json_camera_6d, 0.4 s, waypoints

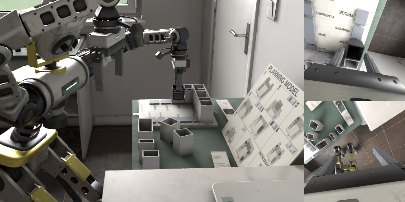R -105 -58 940, 0 92 40, -30 38 -87, 110. L 110 -70 1560, 0 92 40, -5 -39 92, 60. Base. Camera 648, 0 -92 -40
{"right": {"position": [-0.105, -0.058, 0.940], "rotation": [0.953, 0.118, -0.280, -0.304, 0.378, -0.875], "gripper": 0.110}, "left": {"position": [0.110, -0.070, 1.560], "rotation": [-0.999, 0.023, -0.044, -0.050, -0.394, 0.918], "gripper": 0.060}, "base": [0.000, 0.000, 0.000]}

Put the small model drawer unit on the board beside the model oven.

{"right": {"position": [-0.105, -0.058, 0.940], "rotation": [0.953, 0.118, -0.280, -0.304, 0.378, -0.875], "gripper": 0.110}, "left": {"position": [0.109, -0.067, 1.503], "rotation": [-0.995, 0.041, -0.086, -0.095, -0.392, 0.915], "gripper": 0.064}, "base": [0.000, 0.000, 0.000]}
